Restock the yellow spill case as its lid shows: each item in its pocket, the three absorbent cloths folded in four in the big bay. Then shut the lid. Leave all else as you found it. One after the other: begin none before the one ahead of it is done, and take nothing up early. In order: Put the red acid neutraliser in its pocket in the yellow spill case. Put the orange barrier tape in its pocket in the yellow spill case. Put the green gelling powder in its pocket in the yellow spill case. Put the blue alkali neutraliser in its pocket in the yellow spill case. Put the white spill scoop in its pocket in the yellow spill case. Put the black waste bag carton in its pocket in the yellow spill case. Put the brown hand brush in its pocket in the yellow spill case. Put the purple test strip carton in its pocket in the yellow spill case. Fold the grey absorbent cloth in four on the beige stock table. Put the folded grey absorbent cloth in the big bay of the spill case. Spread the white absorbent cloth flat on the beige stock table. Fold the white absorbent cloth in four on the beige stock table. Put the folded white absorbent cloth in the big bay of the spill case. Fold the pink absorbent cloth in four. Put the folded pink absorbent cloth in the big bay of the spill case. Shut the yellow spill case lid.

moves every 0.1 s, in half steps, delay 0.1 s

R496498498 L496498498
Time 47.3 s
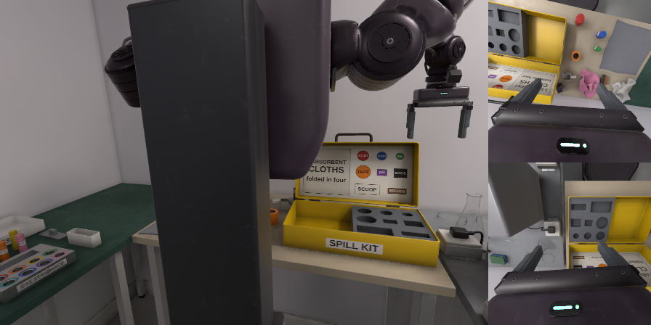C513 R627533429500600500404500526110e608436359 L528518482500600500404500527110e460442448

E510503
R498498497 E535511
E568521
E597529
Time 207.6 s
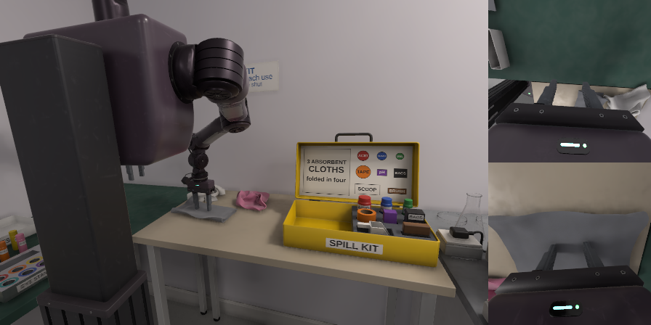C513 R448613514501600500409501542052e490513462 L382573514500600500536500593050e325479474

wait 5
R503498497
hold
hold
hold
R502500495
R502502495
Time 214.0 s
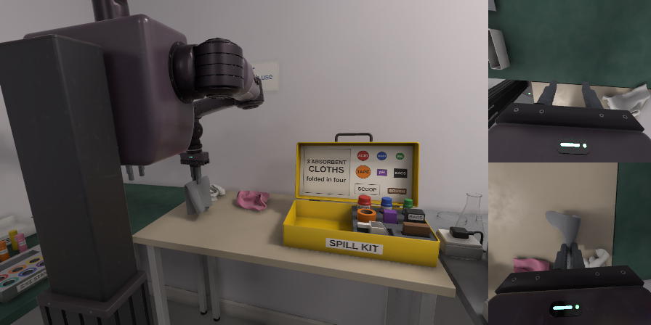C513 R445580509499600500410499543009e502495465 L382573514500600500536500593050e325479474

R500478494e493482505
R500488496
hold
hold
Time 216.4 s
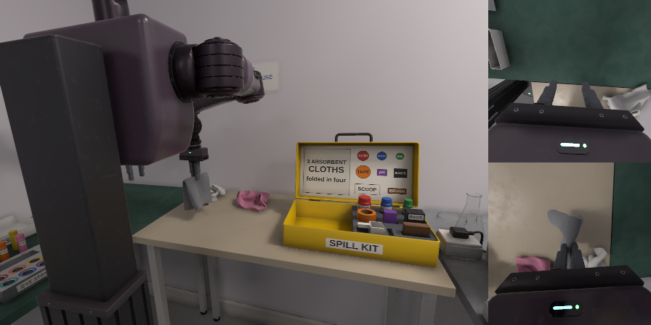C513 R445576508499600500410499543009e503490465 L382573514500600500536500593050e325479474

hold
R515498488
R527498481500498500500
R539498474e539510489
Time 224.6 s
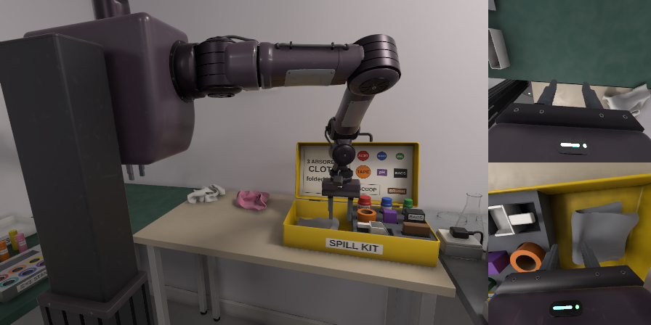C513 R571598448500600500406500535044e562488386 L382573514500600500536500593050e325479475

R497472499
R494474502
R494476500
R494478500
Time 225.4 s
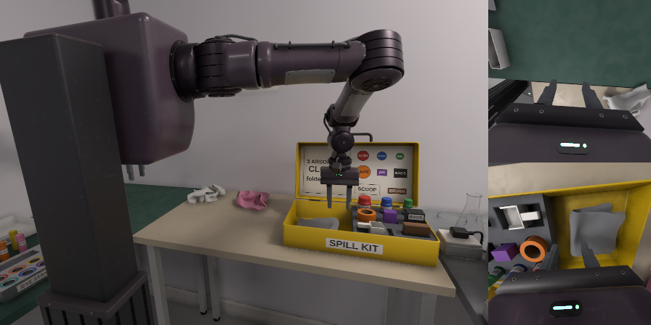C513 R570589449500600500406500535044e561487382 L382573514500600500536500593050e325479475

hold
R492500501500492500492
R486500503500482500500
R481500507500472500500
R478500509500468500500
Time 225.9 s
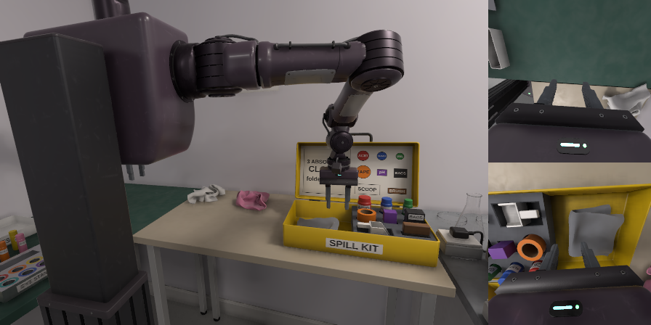C513 R569590449500600500404500528044e561487383 L382573514500600500536500593050e325479475

R476500510500466500500
R478500509500466500500
R478500509500466500500
R478500509501466502500
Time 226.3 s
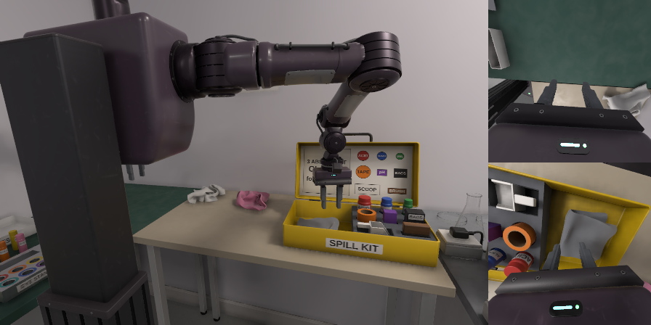C513 R564590451500600500400500503036e562487385 L382573514500600500536500593050e325479475

R478500509500466500500
R477500507500466500500e501494519 Le505500502
R477502507500468500500
R478500509502468499500
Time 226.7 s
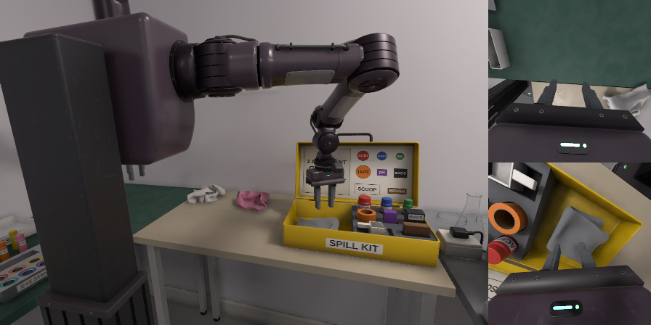C513 R560591453500600500403500476036e562487388 L382573514500600500536500593050e325479475

R477502507500466500500
R478500509500466500500
R478500509500466500500
R478500509500466500500
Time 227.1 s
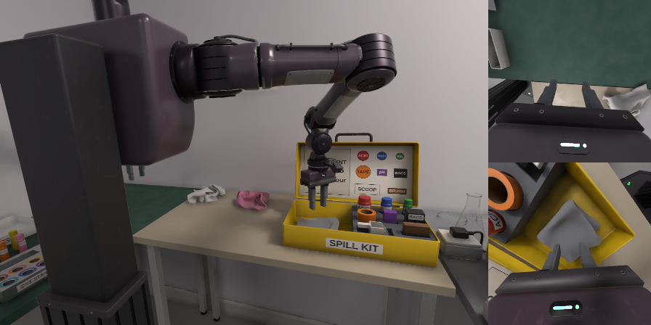C513 R555591456500600500412500452036e562487391 L382573514500600500536500593050e325479475

R478502509500466500500
R478502509500468500500
R478504509500468500500
R479506506500466500500
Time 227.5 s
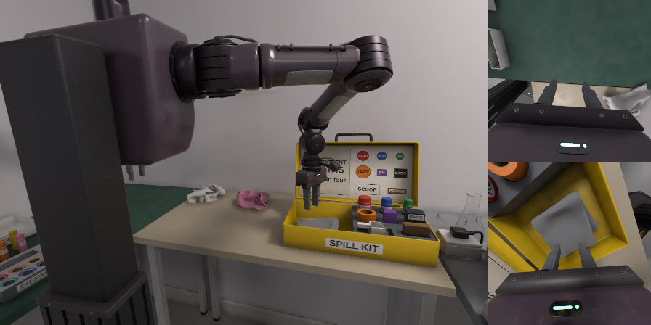C513 R550592458500600500428500431036e562487394 L382573514500600500536500593050e325479475

R477512507500466500500
R474518510502466499500e498500533
R476526510502466499500e497498536
R478532511500468500500
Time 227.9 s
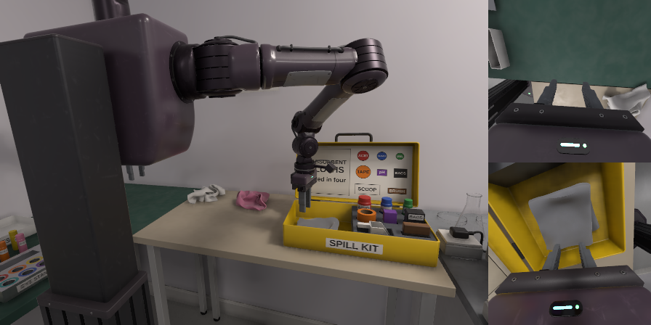C513 R545595460500600500449500414036e562487399 L382573514500600500536500593050e325479475

R481542507500476500500
R486550503501484502500
R492548501
R497540499
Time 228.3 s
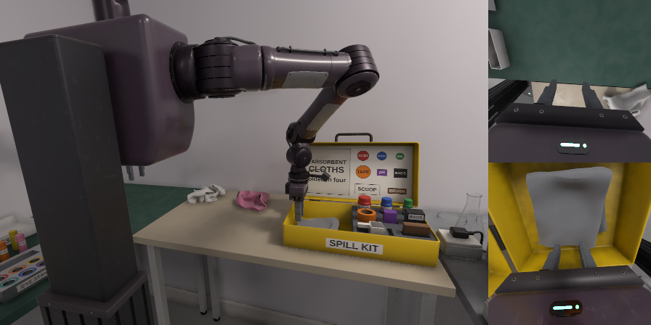C513 R541604463500600500466499406036e561489406 L382573514500600500536500593050e325479475

R499522498502500499500
R499506498
hold
hold
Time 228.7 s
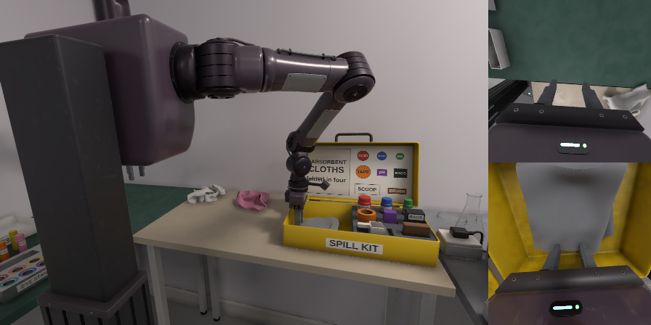C513 R541610463499600500467500406036e560492409 L382573514500600500536500593050e325479474

hold
R499500498
hold
R499500498
hold
R499502498
hold
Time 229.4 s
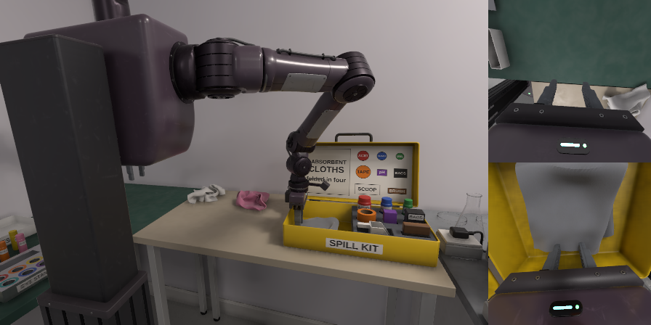C513 R541610463500600500467500406036e560492409 L382573514500600500536500593050e325479474

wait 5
R499500498500500500492
hold
R499502498
hold
hold
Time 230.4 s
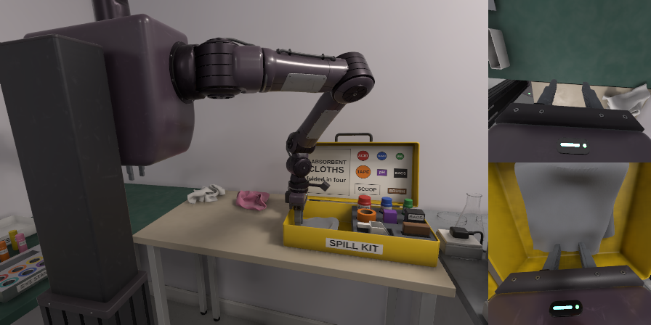C513 R541611463500600500467500406029e560492409 L382573514500600500536500593050e325479474

R499500498500500500492
hold
R499500498500500500492
hold
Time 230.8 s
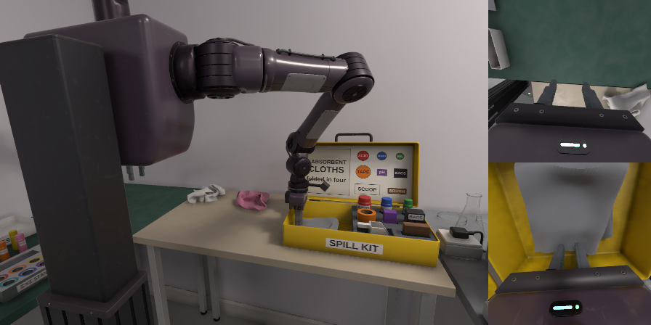C513 R541611463500600500467500406014e560492409 L382573514500600500536500593050e325479474

R499500498500500500495
hold
R499502498500500500497
hold
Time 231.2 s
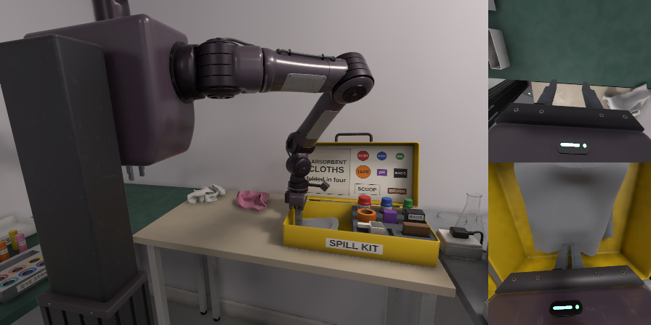C513 R541611463500600500467500406000e560492409 L382573514500600500536500593050e325479474

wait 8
R499502498
hold
R499500498
hold
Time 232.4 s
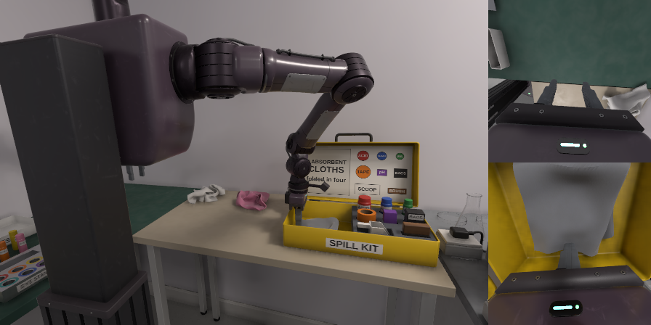C513 R541611463500600500467500406000e560492410 L382573514500600500536500593050e325479474

hold
hold
hold
hold
hold
hold
R499502498
hold
R499500498
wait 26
R501494497
R500488496
R500484496
R502480495
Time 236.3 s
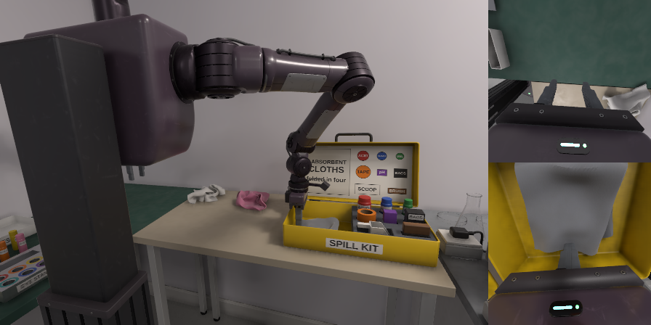C513 R541610462500600500467500406000e560492409 L382573514500600500536500593050e325479475

R501478493
R502482488500498500500
R504488483500494500500
R505494481500492500500
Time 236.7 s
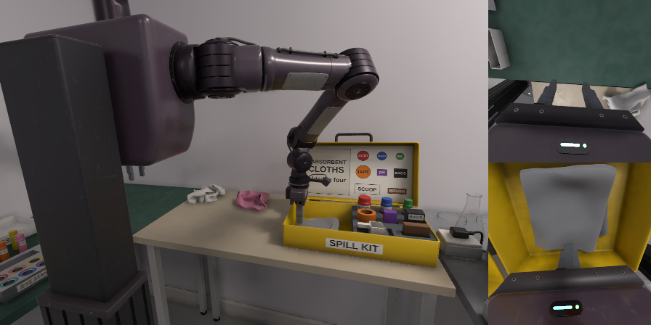C513 R541606461500600500468500405000e561490405 L382573514500600500536500593050e325479474

R506498478500492500500
R506500478499492498500e503506480
R504504483
R503510486500498500500
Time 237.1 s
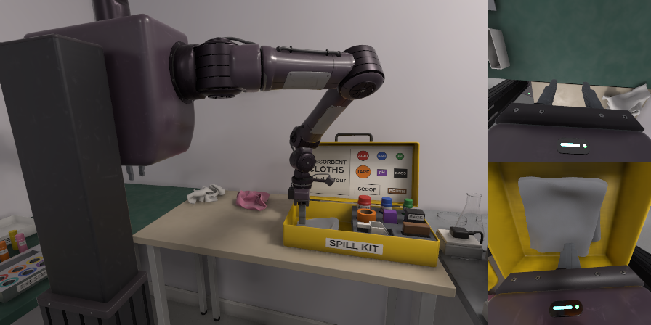C513 R543606457500600500473500404000e561491400 L382573514500600500536500593050e325479475

R501510493
R499508496
hold
R499500498
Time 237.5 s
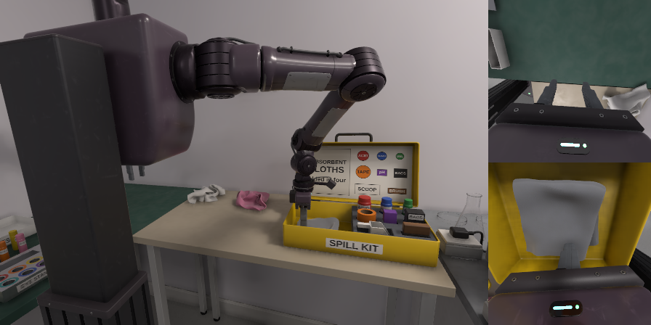C513 R543608455500600500474500403000e561491400 L382573514500600500536500593050e325479475

R499500498
hold
R499498498500498500540
R497490497500498500540
R494482496500500500540
R490480496502504499540
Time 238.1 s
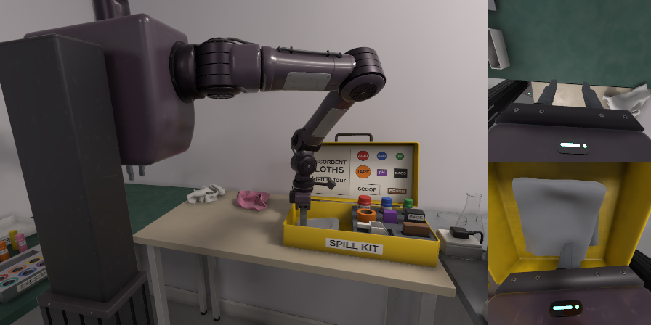C513 R543607455500600500475500403000e561491400 L382573514500600500536500593050e325479475

R487484494502508499540
R486490493500510500537
R484496493500512500500
R484498493500512500500
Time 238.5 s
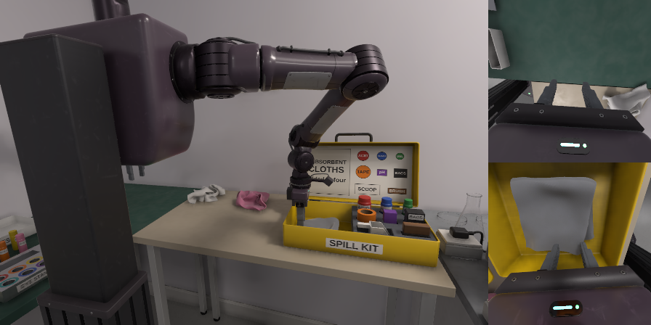C513 R541604454500600500470500405048e562491397 L382573514500600500536500593050e325479475

R487500494500512500500
R490500496500510500500
R491498495500506500500
hold
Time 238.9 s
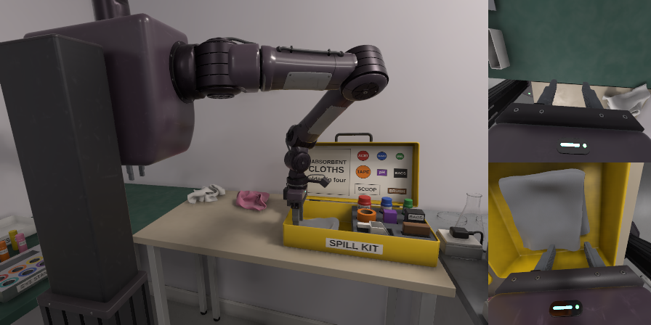C513 R538604453500600500462500408056e562491397 L382573514500600500536500593050e325479475

hold
R499500498
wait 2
R499504498
R499508498500502500500
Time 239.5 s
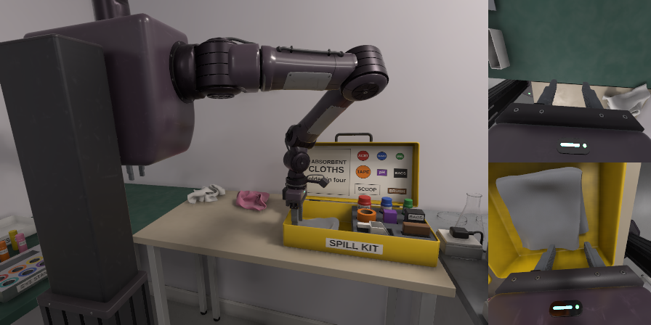C513 R538604453500600500461500408056e562491397 L382573514500600500536500593050e325479475

R499508498
R499508498
R499510498
R499510498
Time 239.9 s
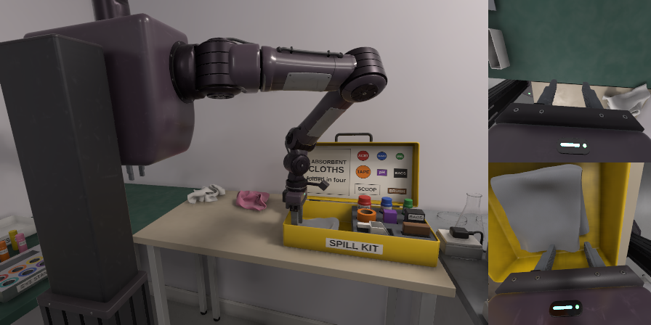C513 R538607453500600500460500408056e562492398 L382573514500600500536500593050e325479475

R499510498
R499510498
R499510498
R498508501
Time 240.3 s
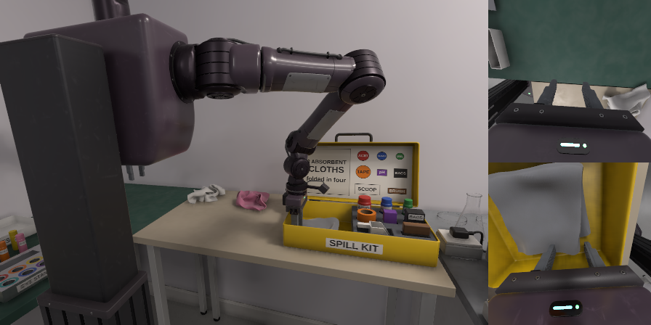C513 R538609453500600500460500408056e561493400 L382573514500600500536500593050e325479475

R498508501
R499508498
R499506498
R499504498
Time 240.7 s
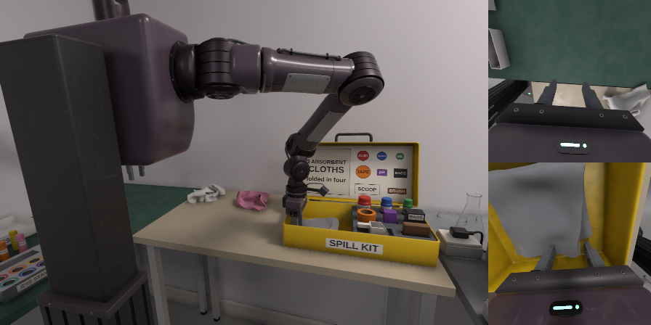C513 R538611453500600500460500408056e561493401 L382573514500600500536500593050e325479475

hold
hold
R499500498498500501495
hold
hold
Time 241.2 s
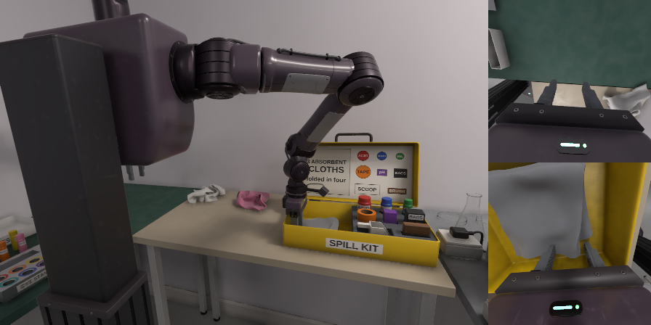C513 R538612453500600500460500408056e561494401 L382573514500600500536500593050e325479475

hold
R499502496501500502495
hold
R499500496500500500495
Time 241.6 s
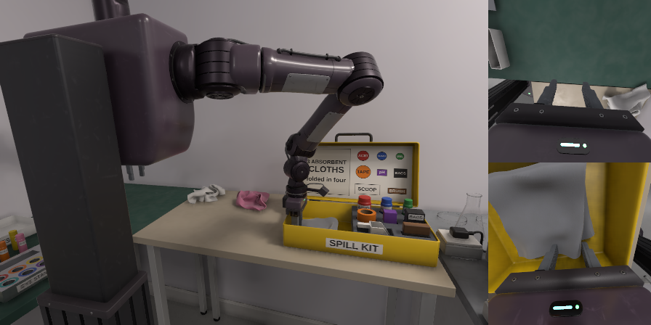C513 R538612453500600500460500408046e561494401 L382573514500600500536500593050e325479475

R499500496
R499500496498500501495
hold
R499502496500500500495
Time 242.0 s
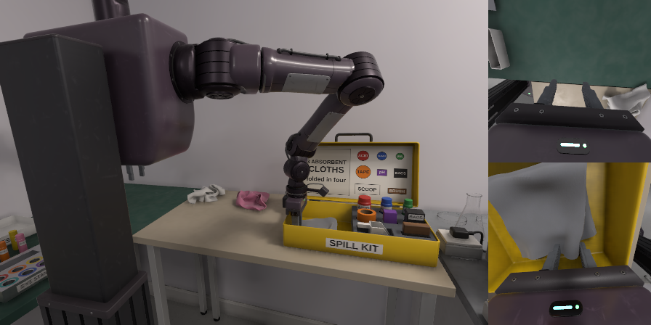C513 R538611453500600500460500408036e561494401 L382573514500600500536500593050e325479475

hold
R499500496498500501495
hold
R499500498500500500495
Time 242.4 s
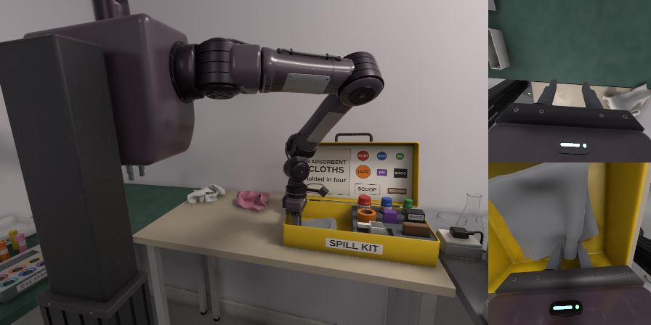C513 R537612453500600500460500408027e561494401 L382573514500600500536500593050e325479475

hold
R499502496500500500495
hold
R499500496498500501495
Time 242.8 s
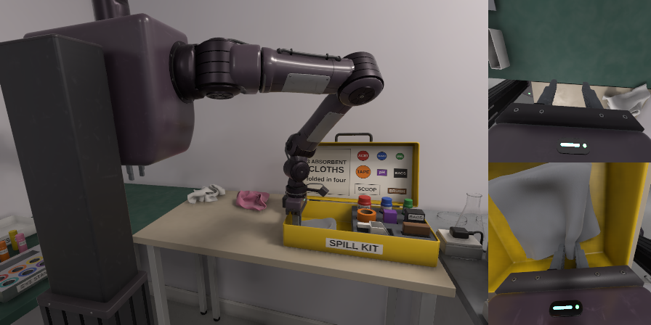C513 R538612453500600501460501408018e561494401 L382573514500600500536500593050e325479475

hold
R500502496500500500495
hold
hold
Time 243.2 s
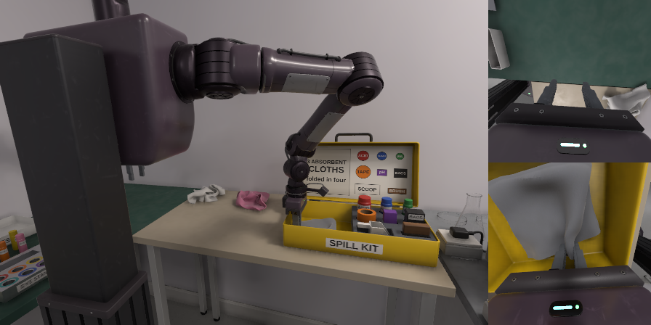C513 R537612453500600500460500408014e561494401 L382573514500600500536500593050e325479475

hold
R499500496498500501496
hold
R501502497500500500505
hold
